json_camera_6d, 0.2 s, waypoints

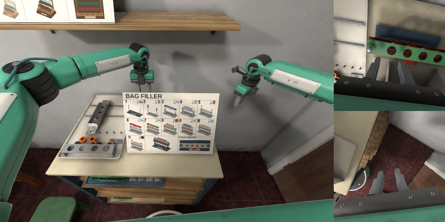R 369 -43 692, 0 69 73, 80 -44 41, 27. L -120 -103 723, 0 70 72, 100 2 -2, 43. Base. Camera 628, 0 -69 -72
{"right": {"position": [0.369, -0.043, 0.692], "rotation": [-0.601, -0.581, 0.549, 0.799, -0.435, 0.414], "gripper": 0.027}, "left": {"position": [-0.120, -0.103, 0.723], "rotation": [0.029, -0.716, 0.697, 1.000, 0.024, -0.017], "gripper": 0.043}, "base": [0.000, 0.000, 0.000]}

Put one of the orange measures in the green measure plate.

{"right": {"position": [0.369, -0.044, 0.692], "rotation": [-0.601, -0.581, 0.549, 0.799, -0.436, 0.414], "gripper": 0.027}, "left": {"position": [-0.245, -0.051, 0.722], "rotation": [0.028, -0.723, 0.690, 1.000, 0.022, -0.018], "gripper": 0.043}, "base": [0.000, -0.001, 0.000]}
